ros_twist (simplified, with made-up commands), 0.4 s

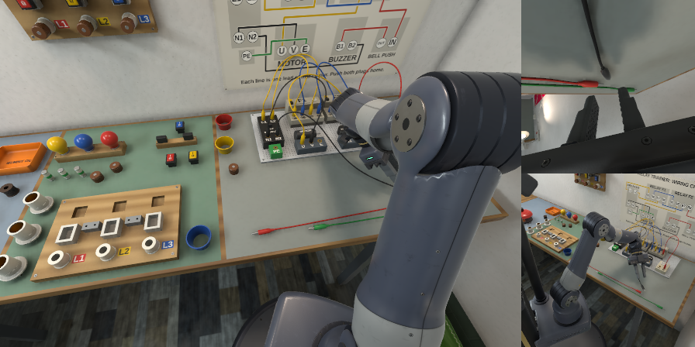R 491 -25 59, -12 -76 -64, 99 -16 0, 28. Base. Head 20 52. Camera 12 179 545, 58 21 -79, 34 -94 0

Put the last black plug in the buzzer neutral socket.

twist: {linear: {x: -0.006, y: -0.057, z: -0.058}, angular: {x: 0.00, y: 0.00, z: 0.00}}
gripper: {position: 0.016}
cmd_vel: {linear: {x: 0.000, y: 0.000}, angular: {z: 0.000}}
head: {pan: 0.00, tilt: 0.00}
